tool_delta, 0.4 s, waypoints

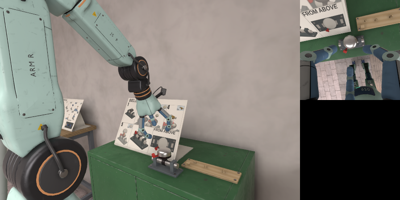R 13 197 638, 25 91 34, 21 29 -93, 65, tips 0 -41 147, 35 20 146, -35 20 146. Base. Camera 387, -1 13 99, 100 7 0

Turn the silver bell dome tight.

R497501494505505500501t500500500i500500500m500500500 B500500500
